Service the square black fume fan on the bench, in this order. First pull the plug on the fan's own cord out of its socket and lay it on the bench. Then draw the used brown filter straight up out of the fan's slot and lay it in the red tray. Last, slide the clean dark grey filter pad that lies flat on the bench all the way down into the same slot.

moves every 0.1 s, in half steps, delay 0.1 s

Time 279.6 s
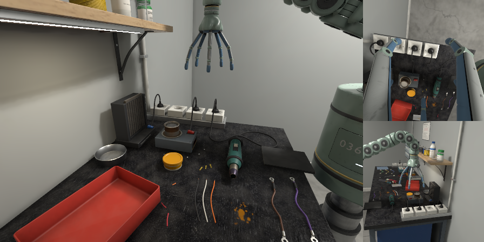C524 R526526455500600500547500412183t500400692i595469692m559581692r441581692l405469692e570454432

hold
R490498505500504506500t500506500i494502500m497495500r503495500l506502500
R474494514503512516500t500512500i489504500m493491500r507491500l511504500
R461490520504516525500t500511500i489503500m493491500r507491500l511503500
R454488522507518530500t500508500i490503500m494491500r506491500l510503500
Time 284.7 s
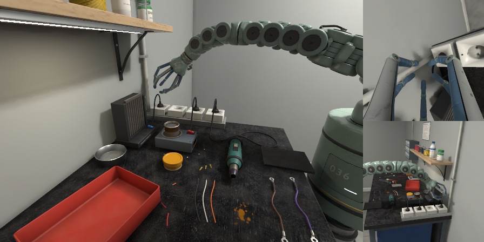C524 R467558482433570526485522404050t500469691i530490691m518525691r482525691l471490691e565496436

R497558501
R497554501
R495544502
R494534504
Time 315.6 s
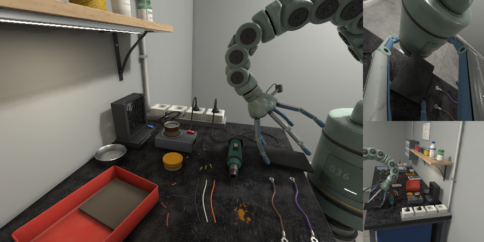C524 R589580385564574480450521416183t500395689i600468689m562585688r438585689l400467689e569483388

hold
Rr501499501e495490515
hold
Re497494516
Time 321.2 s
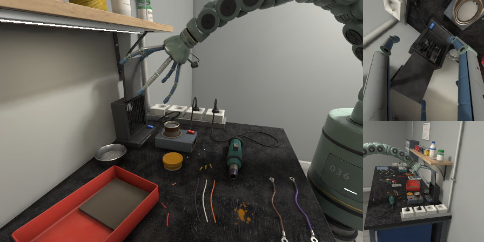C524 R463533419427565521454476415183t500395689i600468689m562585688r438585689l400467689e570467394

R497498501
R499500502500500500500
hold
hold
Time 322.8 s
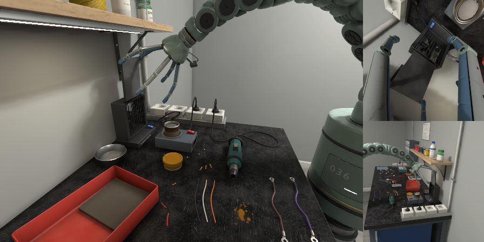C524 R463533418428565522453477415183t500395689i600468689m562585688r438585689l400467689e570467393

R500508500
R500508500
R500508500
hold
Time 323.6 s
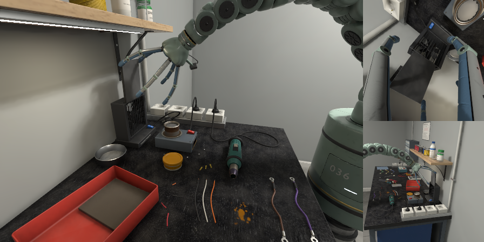C524 R463535418428565522453477415183t500395689i600468689m562585688r438585689l400467689e569468393

hold
hold
Rr500500501
hold
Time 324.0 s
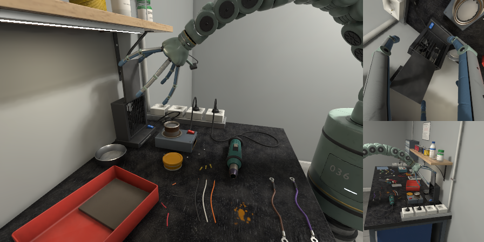C524 R463535418428565522453477415183t500395689i600468689m562585688r438586688l400468689e569468393

R501502503499500496500r501499501
R501506504498500489500
R501514504495500483500
R501524503496500486500
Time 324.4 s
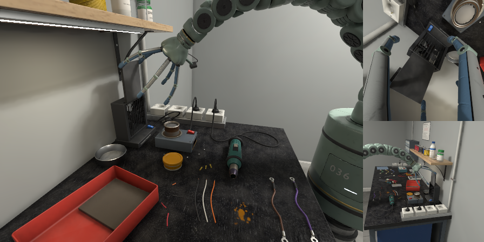C524 R463536418432571521452479415183t500395689i600468689m562585688r438585689l400468689e567469394

R504534499496500486500
R504536499495500483500
R504540499494500481500r501499501
R504544499495500479500
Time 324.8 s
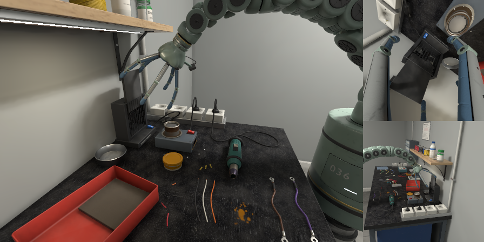C524 R465545418441579518449482416183t500395689i600468689m562585688r438585689l400468689e562475395

R504540499495500479500
R503540499494500481500
R500536500495500483500
R500532500496500486500
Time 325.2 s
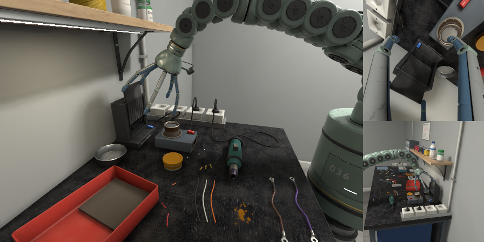C524 R467554418453587515447486416183t500395689i600468689m562585688r438585689l400467689e554485395

R499524502498502489500
R501522503497502490500e471568515
R503520497496500492500t500496497i504499497m503504497r498502497l496499497e479564522
R503512497t500490493i510497493m506508493r494508492l490497492e488538515
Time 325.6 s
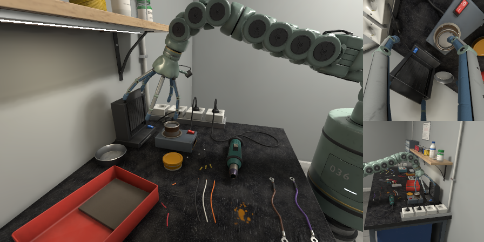C524 R467559418460591513446488417183t500394688i600467688m562586688r438585689l399467688e548498398

R503506497t500489492i511496492m507509492r492511489l486496489e494514506
Rr494508493l491497494e497500501
R502502501m502503498r498503498l497499499
hold
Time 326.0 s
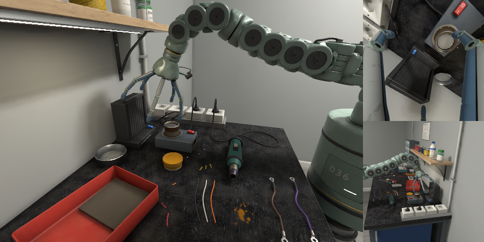C524 R468559417460591513446488417183t500383680i611464681m569595680r431595679l387463679e548501398

hold
R499496502
hold
R499496502e501484504
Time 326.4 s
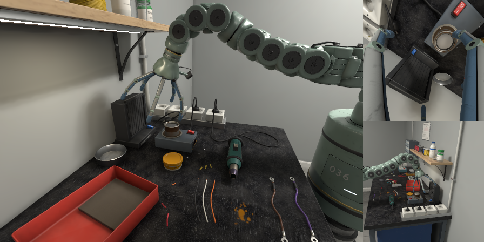C524 R467559417460591513446488417183t500383680i611464680m569595680r431595680l388464681e548502398

R504486499e502508501
R510478497501500503500e496528499
R508478494502500505500e498534495
R519470494502500505500
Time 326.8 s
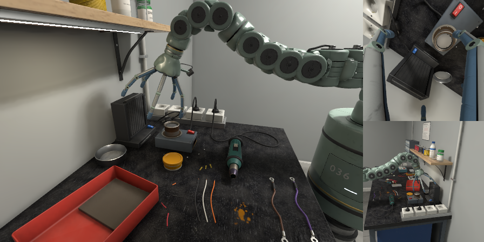C524 R469555417458590513446487417183t500383680i612464680m569595680r431595680l388464681e547506398

R523458493502500505500
R505460498508500503500e505476468
R494466504510500501500e505444449
R504478501506502500500e522438444
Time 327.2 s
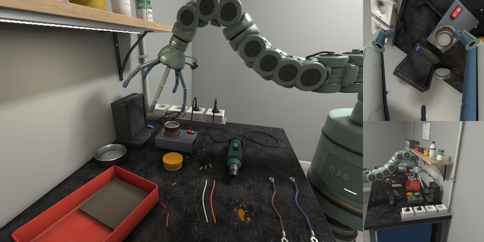C524 R470547417456588517447490416183t500383680i612464680m569595680r431595680l388464681e548503392

R522502497496502499500e537450456
R531526485491500497500e538470469
R524522485e524494479
R513504494500500500500
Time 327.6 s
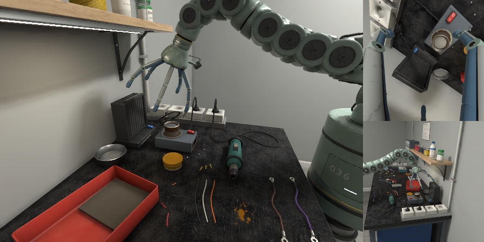C524 R475549415456589513446486417183t500383680i612464680m569595680r431595680l388464681e555495386

R510500495
R511498500
R509496499
R508496496
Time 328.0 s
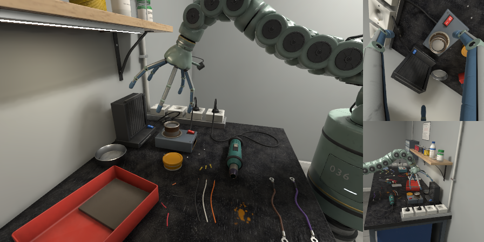C524 R477549414456589514447487416183t500383680i612464680m569595680r431595680l388464681e556497384

R510496497
R509498499
R510498495
R510500497
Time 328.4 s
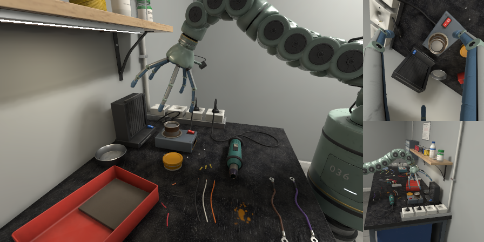C524 R479548414456589514447487416183t500383680i612464680m569595680r431595680l388464681e557497383

R510500497
R510498497
R510498497
R511498498
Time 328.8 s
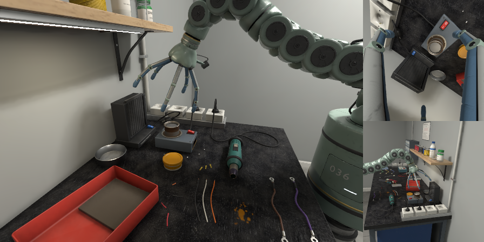C524 R481548413456589514447487416183t500383680i612464680m569595680r431595680l388464681e558498382

R514496496
R517494493
R519496494500500500500
R519496494
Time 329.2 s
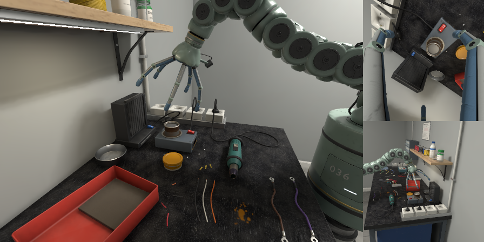C524 R485547412456589514447487416183t500383680i612464680m569595680r431595680l388464681e561499381

R519496494
R519496494
R518494496500502500500e515492488
R516486501499504502500e522464480
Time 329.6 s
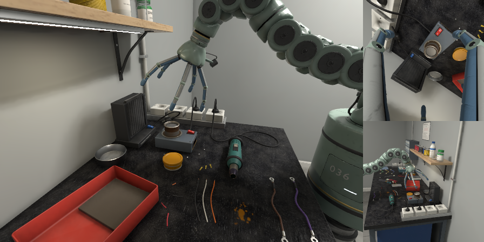C524 R489546411456589514446486417183t500383680i612464680m569595680r431595680l388464681e564499379

R518492498500502500500
R523504500499502497500e535434485
R524510510498508495500e545420499
R527512503e546418514
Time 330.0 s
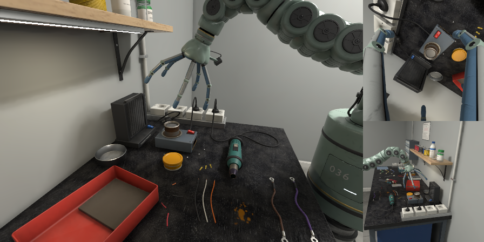C524 R493545412457589514443485419183t500383680i611464680m569595680r431595680l388464681e570488377

R516506491501498496500e543432521
R502492477506490502500e539442526
R503492484504492501500e531460528
R509502493e523476531
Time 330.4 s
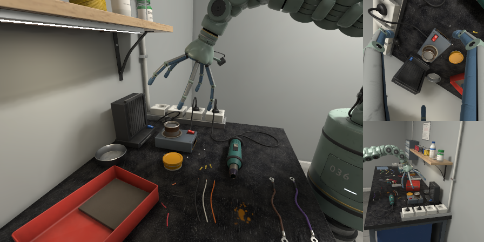C524 R495545410457589514446487417183t500383680i612464680m569595680r431595680l388464681e578476382

R509502499e519482532
R508492496499500502500e521482531
R508490494e521482531
R508494494e517486529
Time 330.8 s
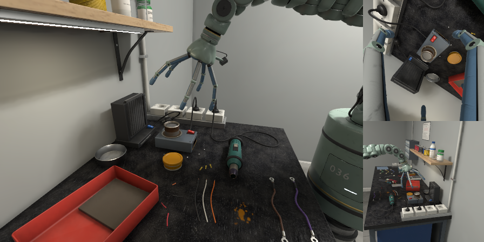C524 R496545409457589514446487417183t500383680i612464680m569595680r431595680l388464681e582472388

R510498497
R509498499500498500500
R510494497
R510496497
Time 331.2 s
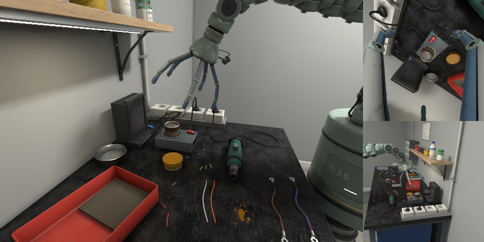C524 R498544408456589514447487416183t500383680i612464680m569595680r431595680l388464681e584471393

R510498495500500500500
R511500500
R511500498
R515498495
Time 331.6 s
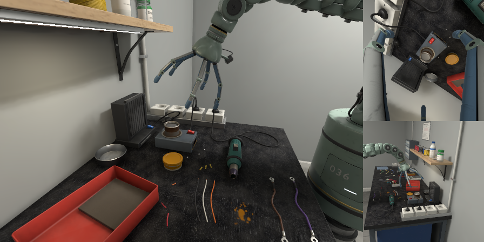C524 R500543407456589514447487416183t500383680i612464680m569595680r431595680l388464681e587470397

R526492492
R532490492
R521494495e517486523
R507500498e506488508
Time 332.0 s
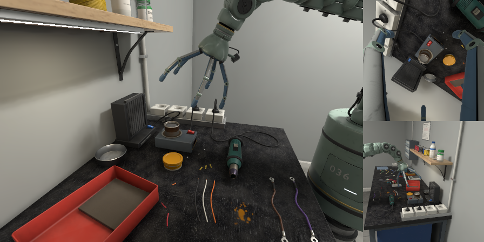C524 R505542406456589514447487416183t500383680i612464680m569595680r431595680l388464681e591468402

Re501496503
hold
hold
R501502498
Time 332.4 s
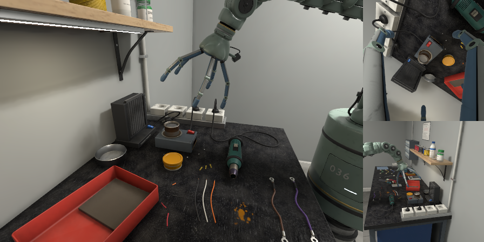C524 R505542406456589514447487416183t500383680i612464680m569595680r431595680l388464681e591467402

hold
hold
hold
hold
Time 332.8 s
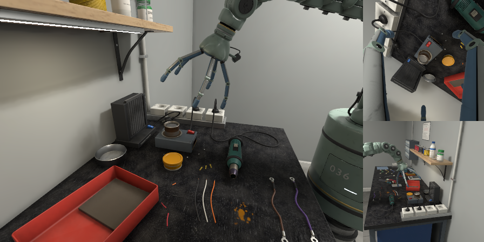C524 R506542406456589514447487417183t500383680i612464680m569595680r431595680l388464681e591468402

hold
hold
hold
hold
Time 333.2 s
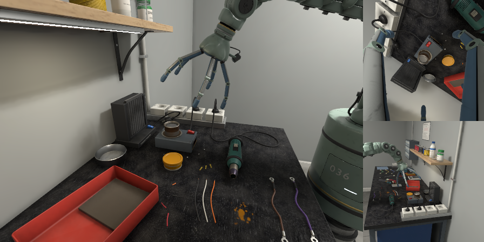C524 R505542406456589514447487416183t500383680i612464680m569595680r431595680l388464681e591468402

hold
hold
hold
hold
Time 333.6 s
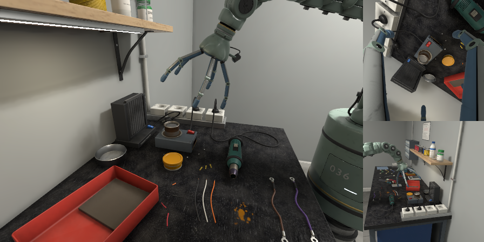C524 R505542406456589514447487416183t500383680i612464680m569595680r431595680l388464681e591468402

done
